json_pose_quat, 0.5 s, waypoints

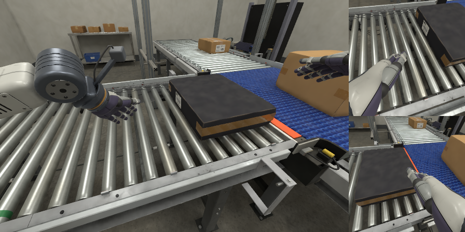R 471 -464 1072, 19 48 -86, 90 -43 -5, 28, tips 56 104 74, 26 140 101, 4 153 102, -17 145 98, -40 123 85. L 482 35 977, -15 -58 -80, -94 -18 30, 30, tips 55 -104 74, 27 -144 96, 5 -154 102, -18 -145 98, -40 -123 85. Base. Head -9 35. Camera 137 -14 1243, 81 -13 -57, -16 -99 0
{"right": {"position": [0.471, -0.464, 1.072], "rotation": [0.162, -0.819, -0.506, -0.215], "gripper": 0.028, "thumb": [0.056, 0.104, 0.074], "index": [0.026, 0.140, 0.101], "middle": [0.004, 0.153, 0.102], "ring": [-0.017, 0.145, 0.098], "little": [-0.040, 0.123, 0.085]}, "left": {"position": [0.482, 0.035, 0.977], "rotation": [0.288, 0.758, -0.573, 0.121], "gripper": 0.030, "thumb": [0.055, -0.104, 0.074], "index": [0.027, -0.144, 0.096], "middle": [0.005, -0.154, 0.102], "ring": [-0.018, -0.145, 0.098], "little": [-0.040, -0.123, 0.085]}, "base": [0.000, 0.000, 0.000], "head": [-0.158, 0.610]}

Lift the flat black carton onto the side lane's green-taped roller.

{"right": {"position": [0.528, -0.584, 1.018], "rotation": [0.333, -0.819, -0.314, -0.347], "index": [0.027, 0.144, 0.097], "ring": [-0.017, 0.144, 0.097], "little": [-0.040, 0.123, 0.084]}, "left": {"position": [0.483, 0.035, 0.977], "index": [0.027, -0.143, 0.097], "middle": [0.005, -0.154, 0.101]}}
